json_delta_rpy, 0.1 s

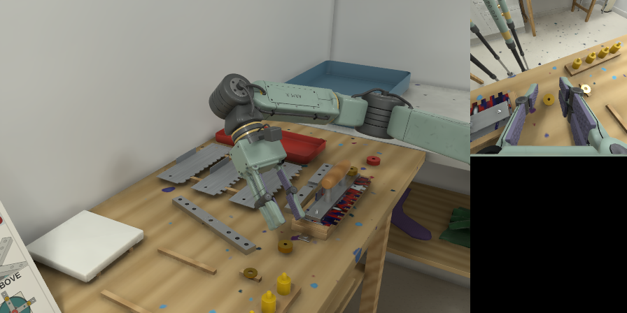R 543 297 898, -72 15 -67, 21 98 0, 38. Base. Camera 67 890 1366, 65 -63 -43, -70 -71 0

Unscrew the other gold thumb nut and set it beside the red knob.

{"arm": {"position": {"x": -1.1, "y": 0.2, "z": 1.0}, "rotation": {"roll": -0.8, "pitch": -3.9, "yaw": 0.0}}}
